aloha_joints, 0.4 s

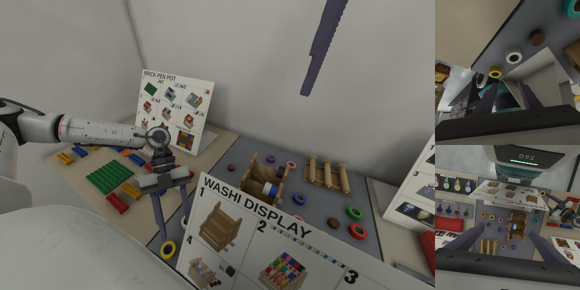R joints 154 6 -116 69 -27 102 -126, 372 -28 454, 0 0 -100, 0 100 0, 128. L joints 104 78 -125 122 -53 74 78, 225 223 78, -46 -52 -72, 75 -67 1, 58. Torso joints 382. Base. Camera 144 44 512, 67 39 -63, 51 -86 0
[1.821, 1.368, -2.183, 2.134, -0.921, 1.292, 1.359, 0.45, 2.681, 0.113, -2.030, 1.208, -0.470, 1.787, -2.193, 1.00, 0.382, 0.000, 0.000, 0.000]

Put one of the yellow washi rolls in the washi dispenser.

[1.784, 1.438, -2.205, 2.185, -0.988, 1.334, 1.302, 0.45, 2.681, 0.113, -2.030, 1.210, -0.470, 1.786, -2.193, 1.00, 0.383, 0.000, 0.000, 0.000]
